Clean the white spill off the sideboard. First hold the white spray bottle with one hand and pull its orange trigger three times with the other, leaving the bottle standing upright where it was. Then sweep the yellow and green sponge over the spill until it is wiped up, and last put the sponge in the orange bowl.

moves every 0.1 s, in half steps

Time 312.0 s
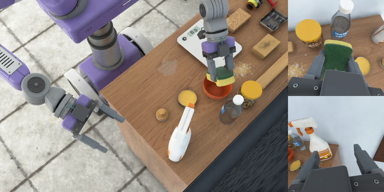C565 R471672301582537457454500411082e370627374 L555703359519574436404500471049e521621457

L506538483
L506548483
L504544488
L502538493
L501532497500500500522
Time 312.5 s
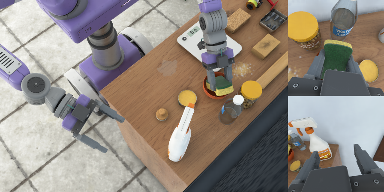C565 R471672301582537457454500411082e370627374 L556714355519574436404500471049e522629452

L502518499
hold
hold
hold
hold
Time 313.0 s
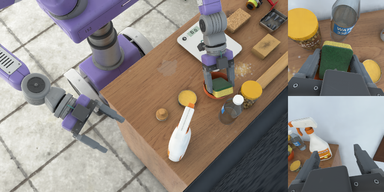C565 R471672301582537457454500411082e370627374 L556716355519574436404500471071e523631451

L495482510
L493464522500500500523
L491446531
L491440538
L488428543
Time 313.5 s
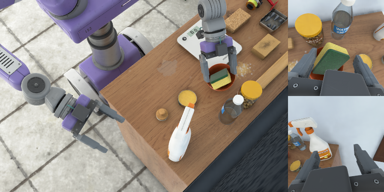C565 R471672301582537457454500411082e370627374 L554704362519574436404500471093e521621457

L486418548
L487416550
L487426545
L489444534500500500500
L493464520
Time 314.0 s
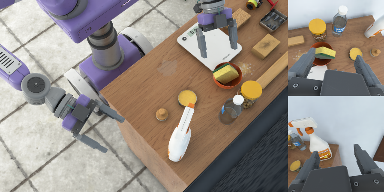C565 R471672301582537457454500411082e370627374 L551685374519574436404500471094e516606472

L497482510
hold
hold
hold
L501504497500492500464
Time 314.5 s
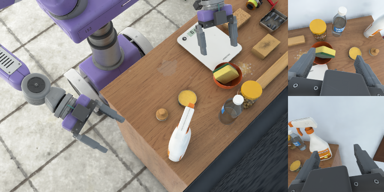C565 R471672301582537457454500411082e370627374 L551684374520574436404500470094e515605474

L503508497501484502500
L502512493501476502500
L504514494501468504500
L504514494501464504500
L506514493501462502500
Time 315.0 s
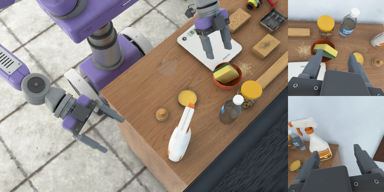C565 R471672301582537457454500411082e370627374 L552687373533576444416497446058e504602463

L504514494501462502500
L505514496499462503500
L505516496501462502500
L505516496501462502500
L504516494501462502500
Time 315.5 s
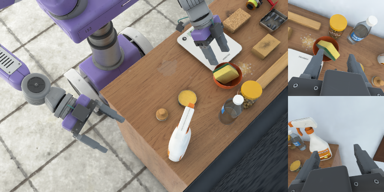C565 R471672301582537457454500411082e370627374 L553691372549576458439496421058e487604447

L503516497501462504500
L503516497500462504500
L503516497499462503500
L503518497501462502500e476536464
L501518497501462504500e485538467
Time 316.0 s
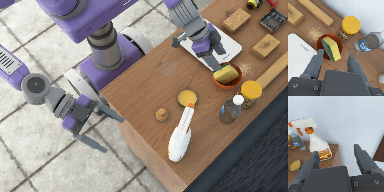C565 R471672301582537457454500411082e370627374 L554696371558578478471494404058e477613435

L501518497500462504500
L500516496500464504500
L500516496501464504500
L501516497501462502500
L501516497501462502500
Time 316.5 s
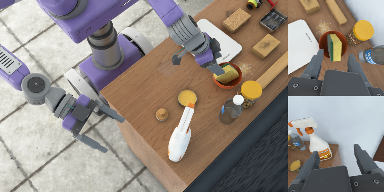C565 R471672301582537457454500411082e370627374 L554700370560580499506494400058e476625427

L499516498500464504500
L499516496500466504500
L501514497501468502500
L499512498501476502500
L499508498501484502500
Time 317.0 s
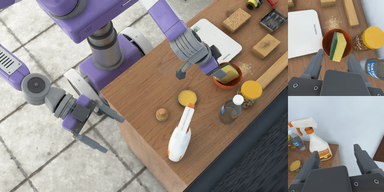C565 R471672301582537457454500411082e370627374 L553704369555582515533495406058e481638422

hold
L500500500500498500500
hold
hold
L509512501499504498500
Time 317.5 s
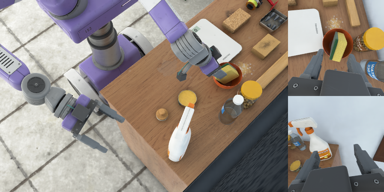C565 R471672301582537457454500411082e370627374 L553704369555582516535495406058e482640422

L519526504500506496500
L522534507500508496500
L521534509501508497500
L515528511
L511520511
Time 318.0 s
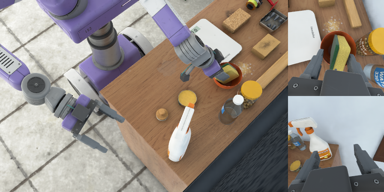C565 R471672301582537457454500411082e370627374 L558712371558580513530494405058e482641421

L505510507
L501504502499500498500
hold
L500500500500500500467
hold
